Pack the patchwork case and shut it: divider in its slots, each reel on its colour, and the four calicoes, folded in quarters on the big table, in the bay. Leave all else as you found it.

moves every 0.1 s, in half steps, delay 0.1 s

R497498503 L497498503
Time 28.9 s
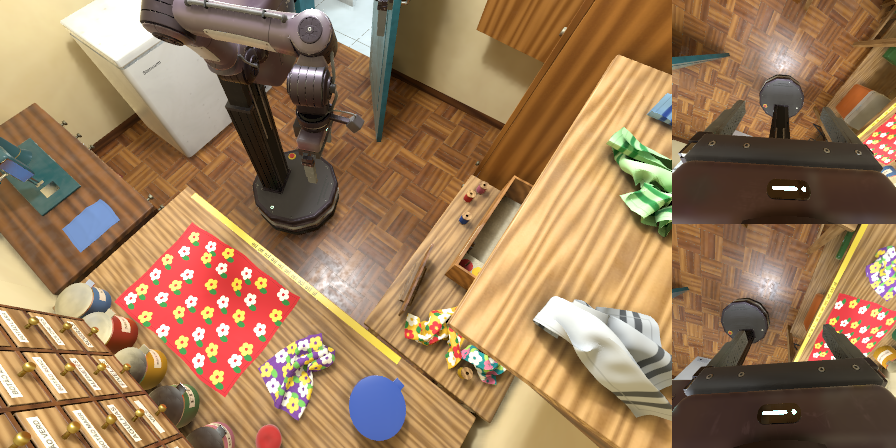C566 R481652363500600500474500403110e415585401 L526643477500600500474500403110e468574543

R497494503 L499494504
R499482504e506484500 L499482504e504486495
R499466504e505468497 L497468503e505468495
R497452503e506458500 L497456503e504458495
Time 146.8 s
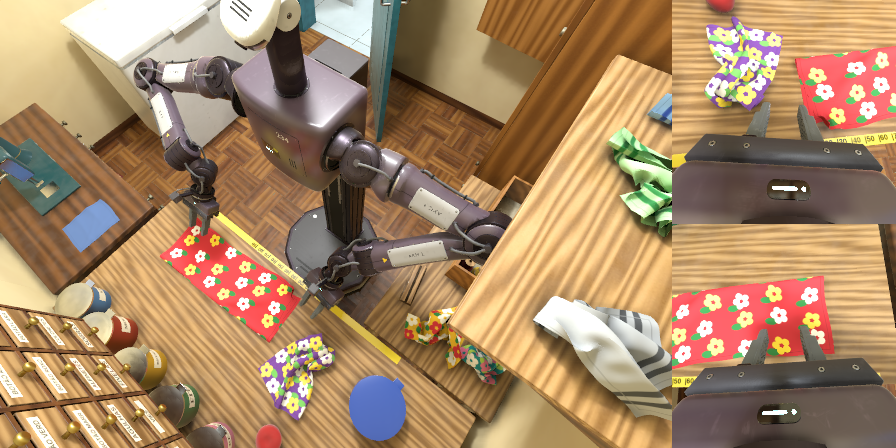C566 R373731354465580451419500559045e352663451 L466735289450574454433501574039e568644309

hold
Le504510507
Re497496495
Re499492498 Le506510508
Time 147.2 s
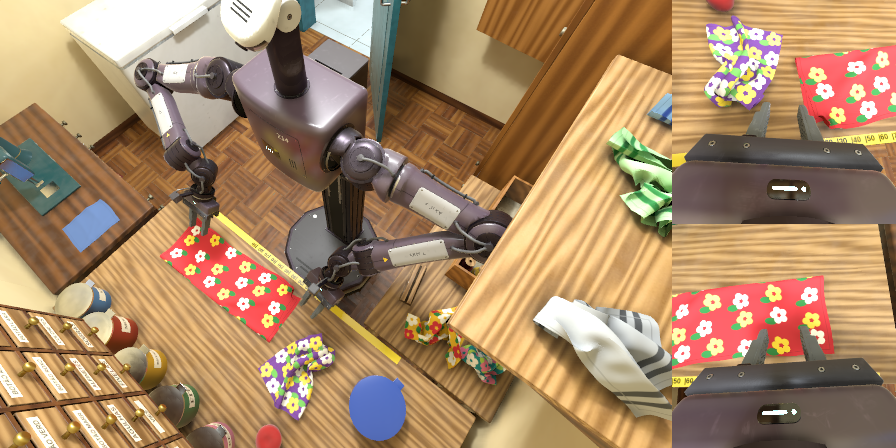C566 R373731354465580451419500559045e352663451 L466735289450574454433501574039e569646311

hold
Le506516514
Le506516516
hold
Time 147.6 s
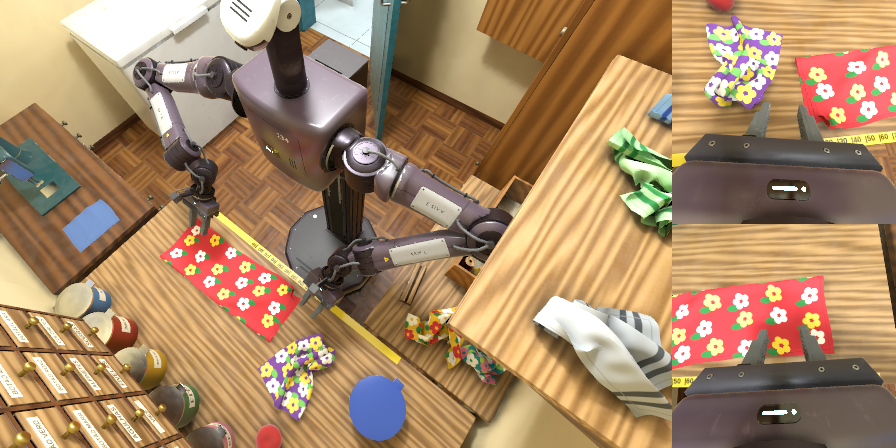C566 R373731354465580451419500559045e352662451 L466735289450574454433501574039e571647313

hold
hold
hold
hold
B497491501
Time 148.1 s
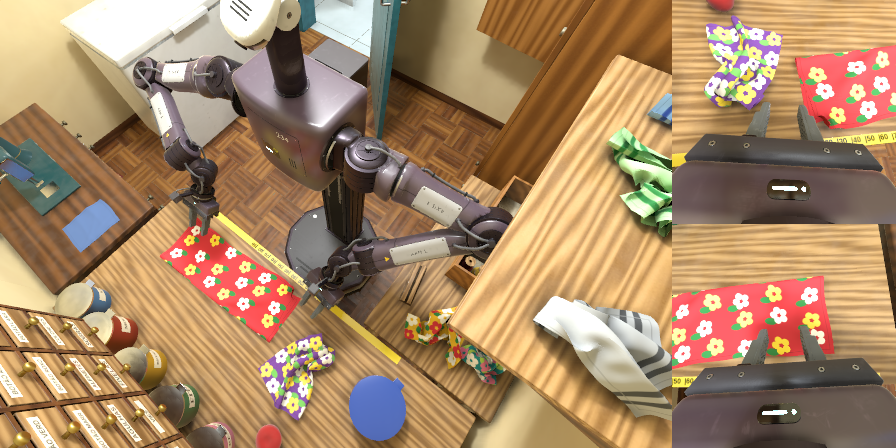C566 R373731354465580451419500559045e352662451 L466735289450574454433501574039e571649314

B493477502
B489463504
B487455504
B487455504
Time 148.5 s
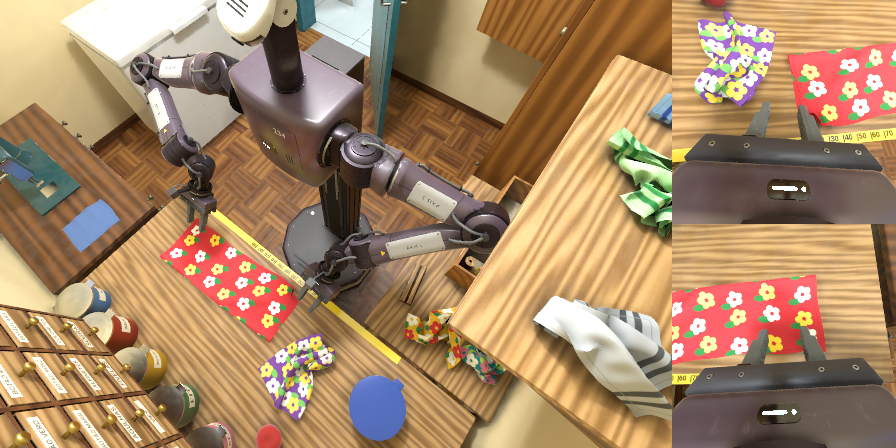C566 R369730359465580451419500558045e347661458 L462736295450574454432500574039e567649322

B490463503
B494478503
hold
hold
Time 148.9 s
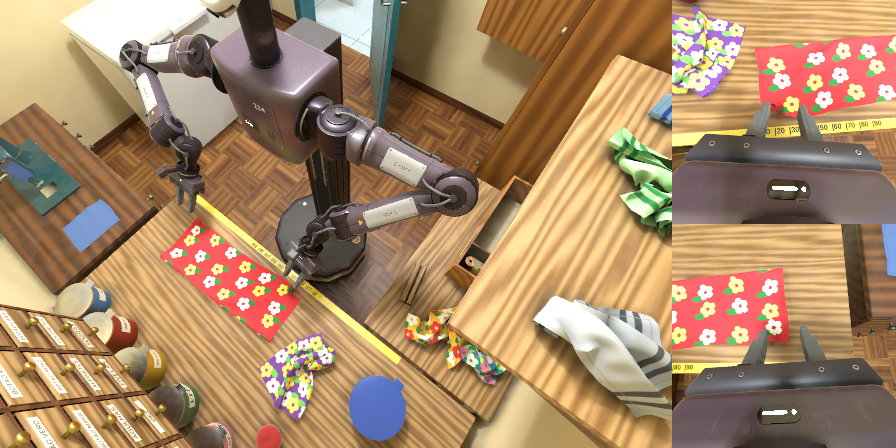C566 R358731375466580450418501558045e336662470 L451734311451574453431501573039e557649337

hold
hold
hold
hold
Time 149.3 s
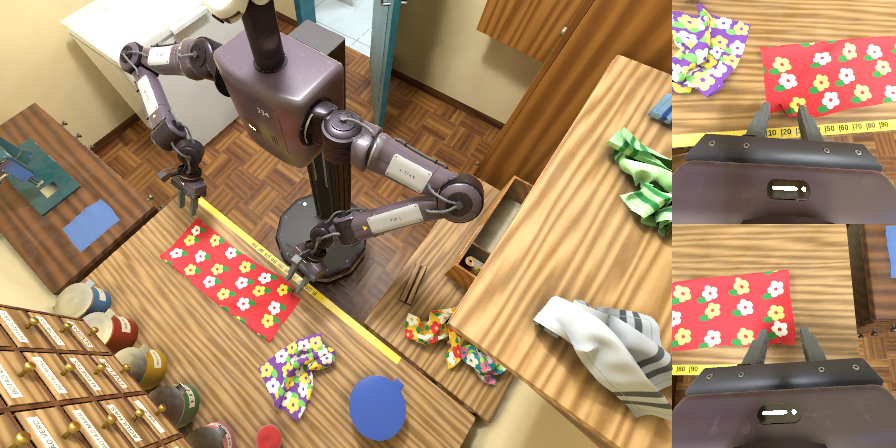C566 R360731371465580451418500558045e337662469 L454735308451574454431500573039e558649336

hold
hold
hold
hold
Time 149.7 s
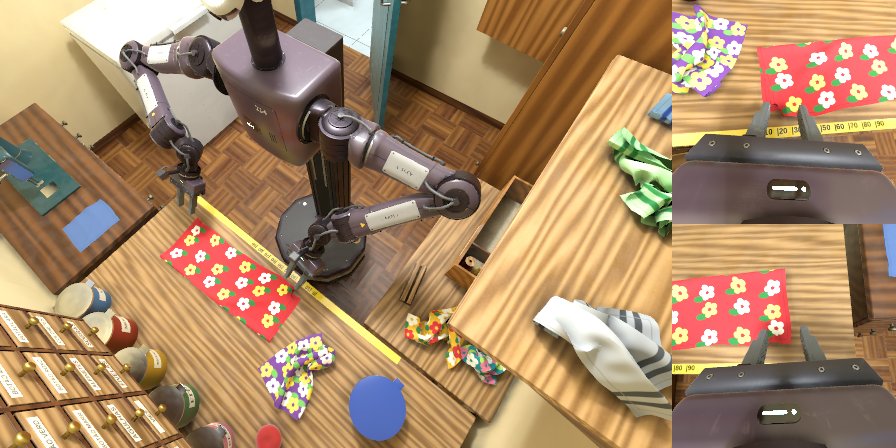C566 R359731373466580451418501558045e336662470 L453735310451574453431501573039e558649337

R501496502 L501496502
R501486504e500486500 L501484504e499486498
R499470502e500468500 L501468504e497468495
R499454502e499460498 L501456502e499458498
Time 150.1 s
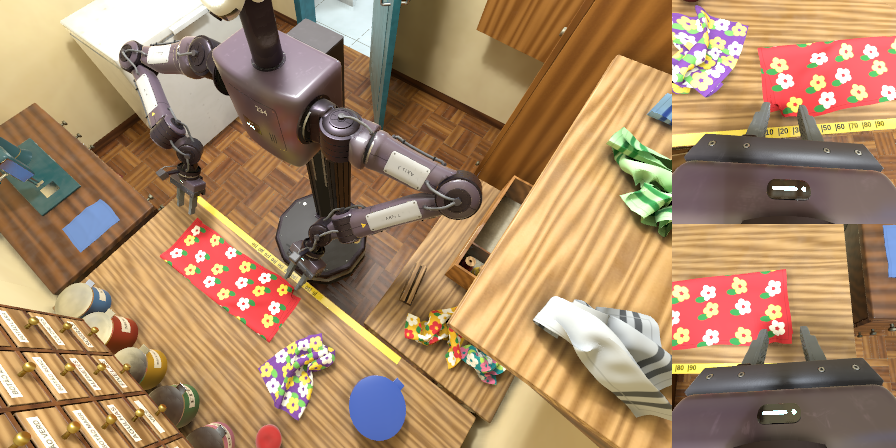C566 R359729373466580451418500558045e336661469 L453734309451574453431501573039e558648337

R501446502e498462493 L502448501e504462507
R502454501e500464494 L502454501e503464505
R502460501e499462498 L502460501e499462498
R499460502e501460498 L499460502e497460495
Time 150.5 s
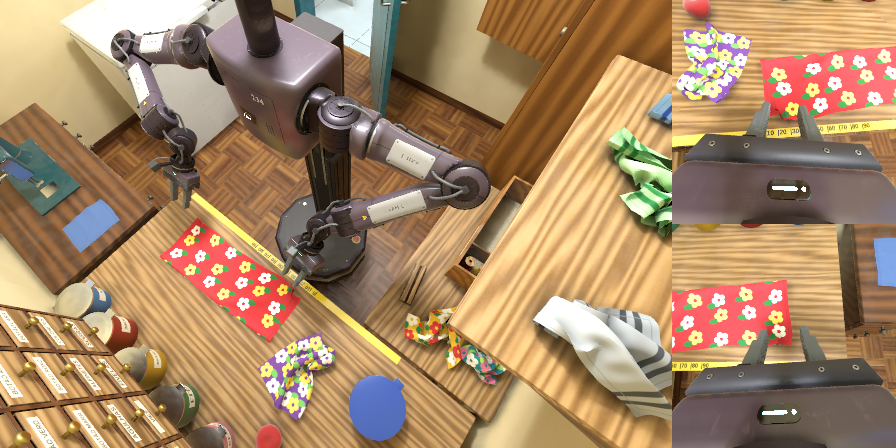C566 R359719373466580450418501557045e336652469 L453723309451574453431501573039e559639339

R499464502e500460500 L499464502e494458490
R501478502e501468504 L501478502e490464483
hold
hold
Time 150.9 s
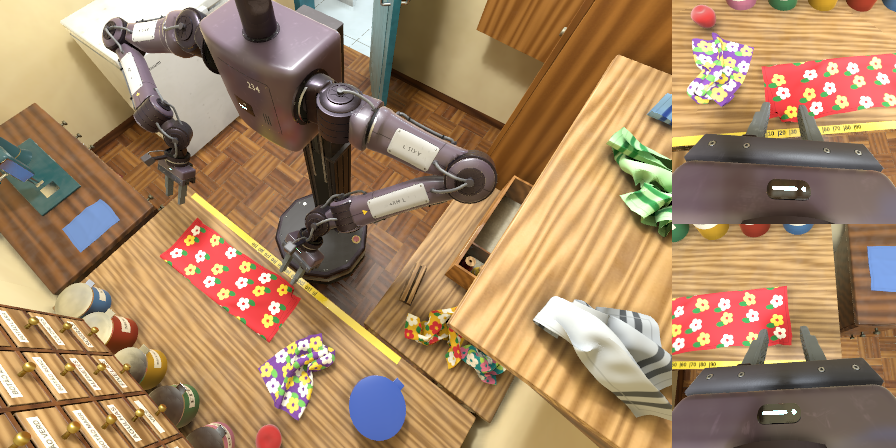C566 R359712373466580451418500558045e336644469 L453716309451574453431500573039e558630337

R499500502
hold
hold
hold
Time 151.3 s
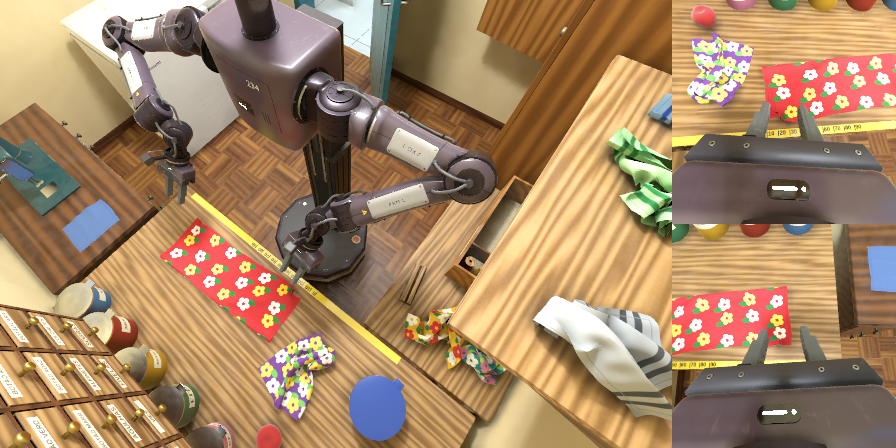C566 R359712373466580451418500558045e336643470 L453716309451574453431501573039e558630337

L499498502
L499500502499502498500
L498500499497506495500
L496500499495508495500
L494500500493510494500
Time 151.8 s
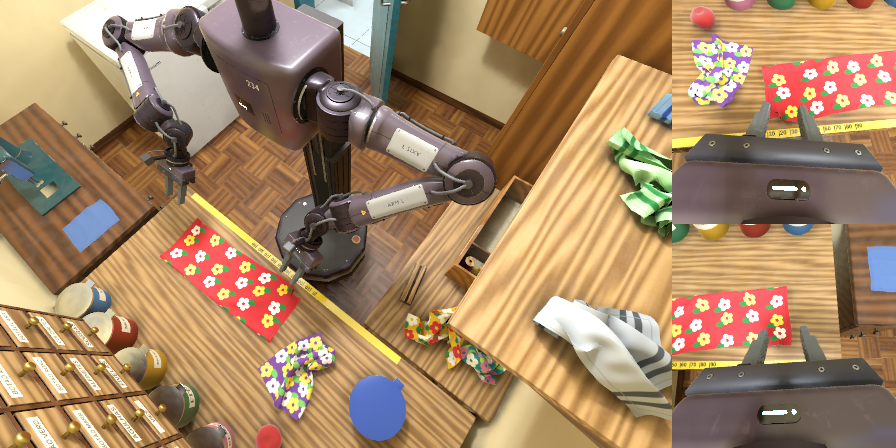C566 R359712373466580451418500558045e336643470 L453717309451574454433502574039e557630336

L489500503494510492500e482494470
L485500502494512492500e480494469
L480502505494516492500
L475500507492516492500
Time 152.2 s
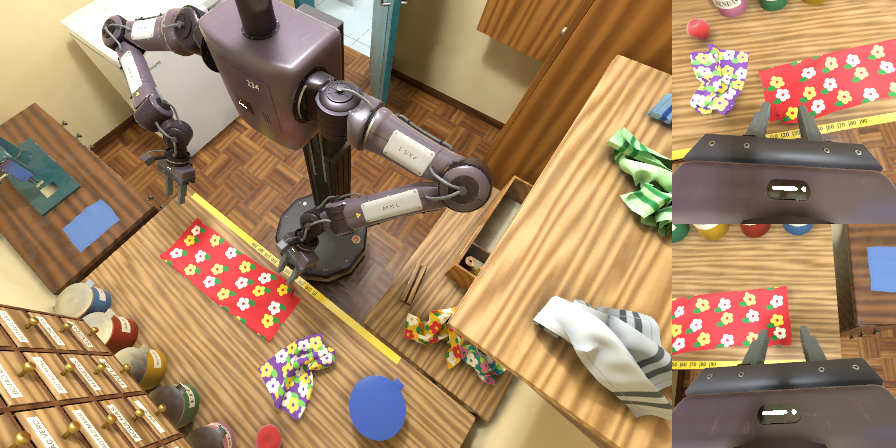C566 R359712373466580451418500557045e336643470 L451717309452575454438508578039e554629331

L470500510491518493500e468504466
L464502517491520493500e466508465
L457500521493520496500e462514466
L449498525494520498500e466528474
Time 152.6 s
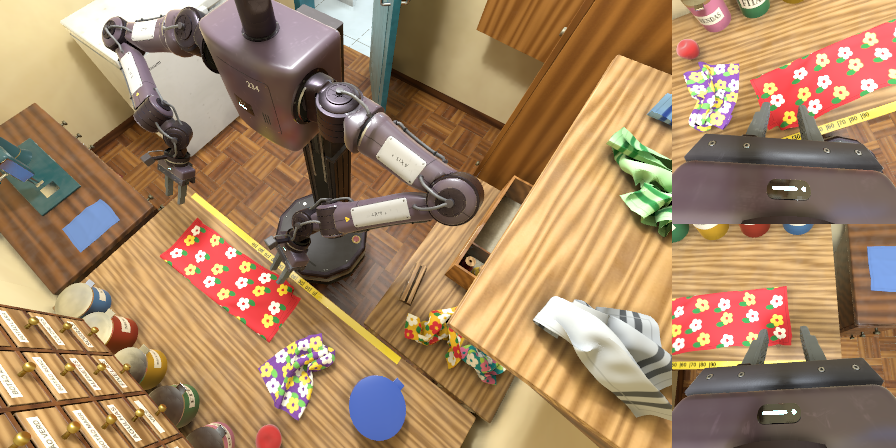C566 R359712373466580451418500558045e336644469 L443717311450575457452518586039e548630323

L443498532494520498500e467540476
L440496537496518501500e463544477
L435492538497516503500e464550481
L435490540498516506500e465556490
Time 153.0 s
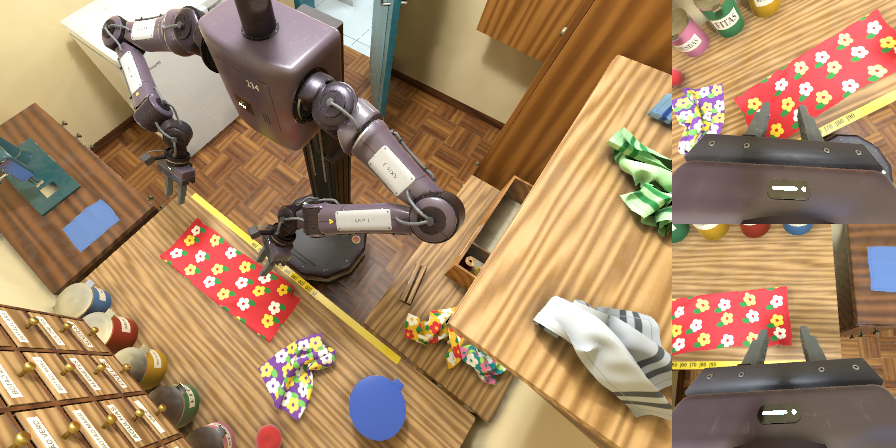C566 R359712373466580451418500558045e336643470 L431717317444574462465522591039e540637318

L434486542500512508500e462558493
L437482540502508509500e466564501
L440480537504506509500e471570513
L446480530504502509500e475574522
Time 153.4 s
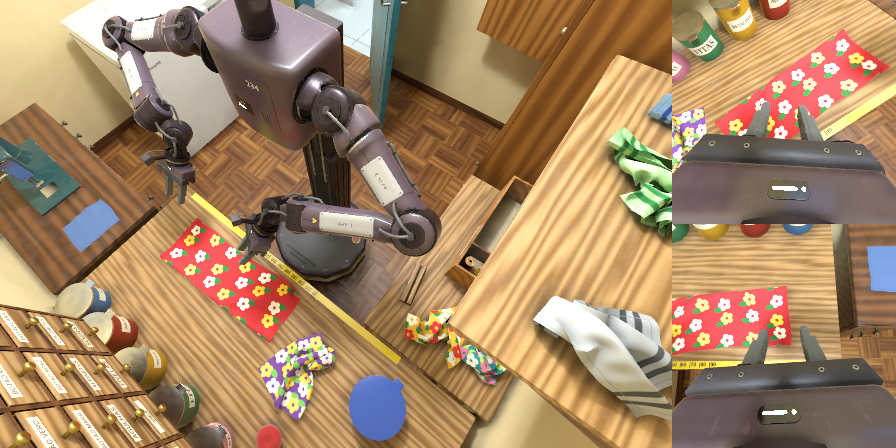C566 R359712373466580451418500558045e336643470 L416714326437571467473520594039e532650316

L452478522506496510500e479574531
L460478509507492510500e484572541
L469482498508490508500e488570549
L482486489509486507500e492566556
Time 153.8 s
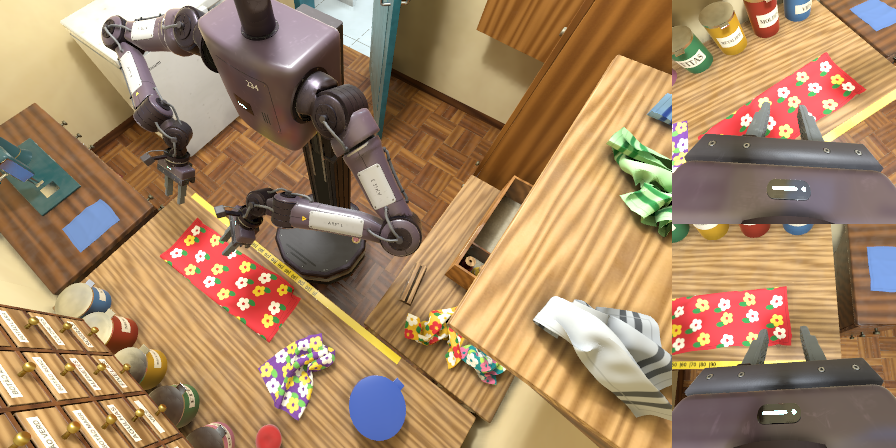C566 R359712373466580451418500557045e337643470 L405710330433568469470514594039e528667323

L494492476509482507500e497560562
L505498466509480505500e500554566
L516506459510478501500e501548569
L530514452511476499500e503540569
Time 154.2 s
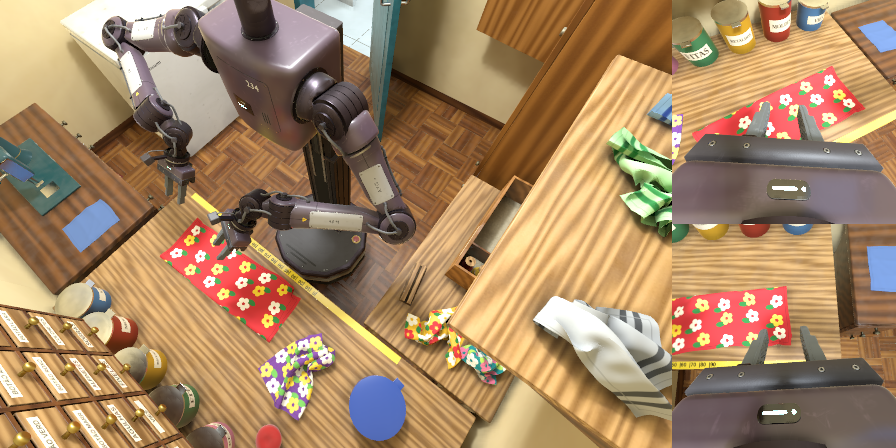C566 R359712373466580451418501558045e336643470 L402709326435567466458506591039e528680337

L541524451509474496500e505532570
L551530452510474494500e505528570
L559534454510476493500e506522566
L565536460510476493500e505516562
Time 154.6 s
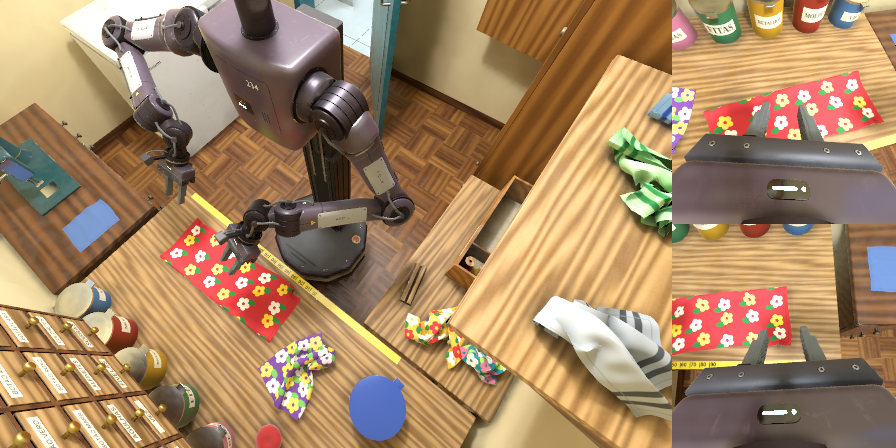C566 R359712373466580451418500558045e336643470 L411714315444572460442500581039e529688353

L568538467508478492500e506510558
L570540472509480490500e506508554
L569538478509480490500e503504547
L565534483507484491500e505502541
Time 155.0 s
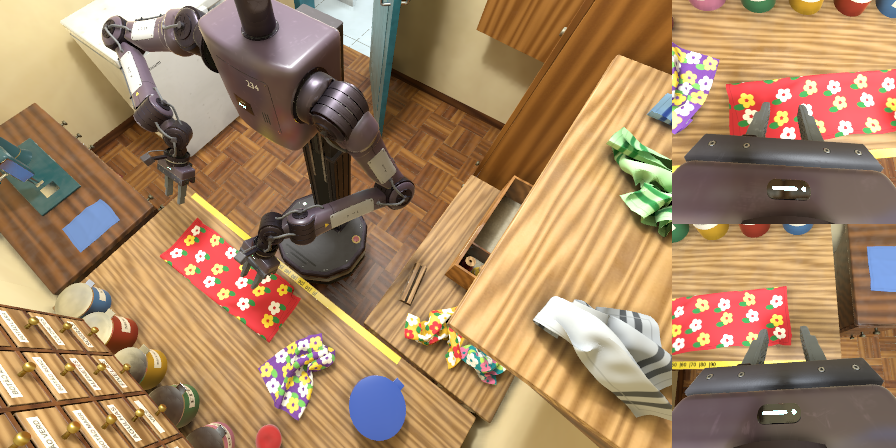C566 R359712373466580451418501558045e336643470 L426723307456579457429498570039e531690367

L558528487507486491500e504500537
L550524491506488493500e500500529
L538518496504490495500e502500521
L530514498502494494500e501500513
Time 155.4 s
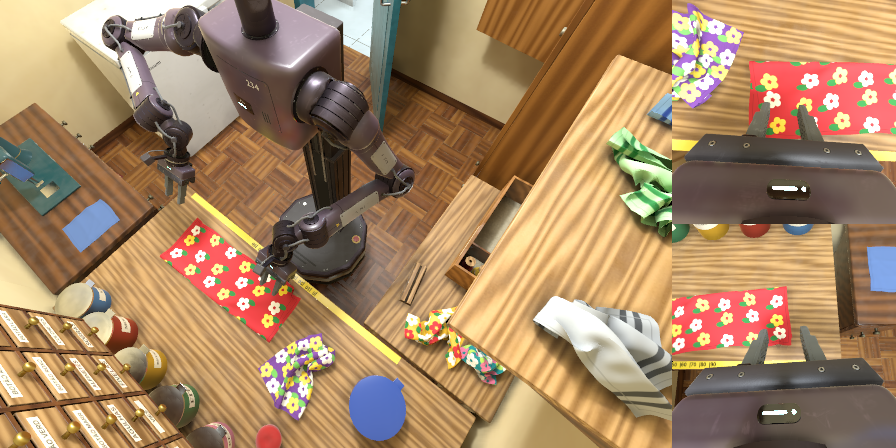C566 R359712373466580451418500557045e336643470 L438730304465583457421499562039e532690375

L517506499e498500506
Le498500501
hold
hold
